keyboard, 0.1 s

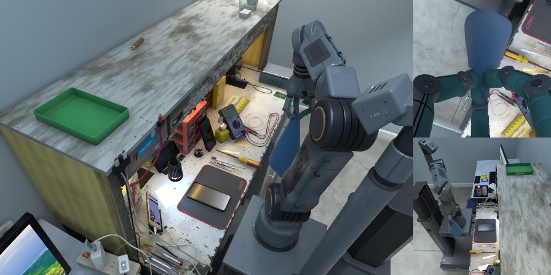R 317 556 711, 10 99 -6, -82 12 57, 0, tips 0 -8 144, 7 5 142, -5 0 142. Camera 1689, 3 68 73, 100 -4 0

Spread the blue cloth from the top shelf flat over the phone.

> f4 z31
